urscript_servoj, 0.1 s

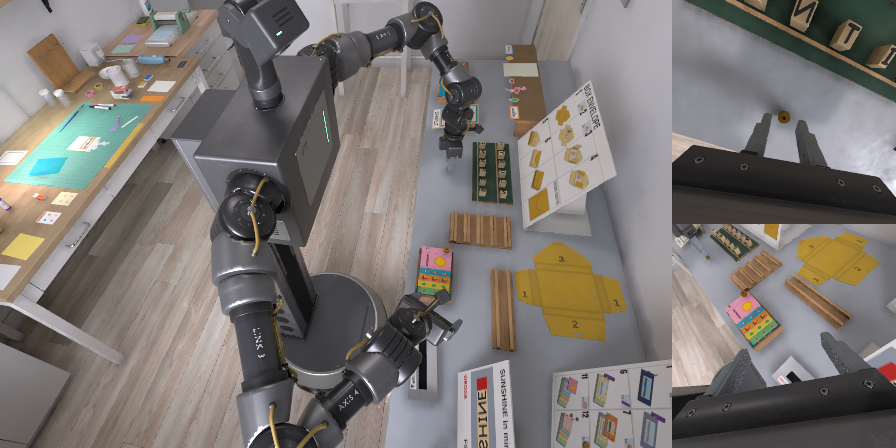R joints 57 64 -77 129 -38 -15 -105, 442 -206 168, 34 62 -71, 87 -49 -1, 98. L joints 87 55 -124 99 -54 -7 -37, 445 433 35, 0 0 -100, 19 -98 0, 34. Torso joints 808. Base. Camera 397 -610 1018, -24 57 -79, 96 24 -12
servoj([0.9904, 1.1254, -1.3427, 2.2484, -0.6593, -0.2674, -1.8301]) # right
rq_move(27) # right
servoj([1.5112, 0.9651, -2.1684, 1.7331, -0.9356, -0.1292, -0.6455]) # left
rq_move(175) # left
set_torso([0.808])
set_base([0.000, 0.000, 0.0000])

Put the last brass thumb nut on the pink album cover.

servoj([0.9895, 1.1256, -1.3429, 2.2491, -0.6582, -0.2686, -1.8309]) # right
servoj([1.4391, 0.9610, -2.1089, 1.6976, -0.9355, -0.1499, -0.6736]) # left
rq_move(174) # left
set_base([0.000, 0.000, 0.0001])
